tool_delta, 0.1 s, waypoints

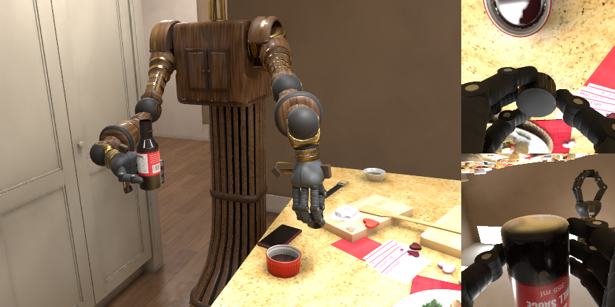R -231 376 1048, 74 9 -67, 67 0 74, 52, tips 0 -36 144, 23 34 146, 0 33 146, -23 33 147. L 194 443 912, 14 99 -8, 58 -1 82, 32, tips 0 24 144, 23 -10 146, 0 -25 146, -23 -12 147. Camera 597, -1 29 96, 100 3 0

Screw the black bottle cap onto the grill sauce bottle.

R515488482501499500486t500525493i500485497m500485496r500487498 L564469440492500442486t500478491i500510496m500513496r500514494
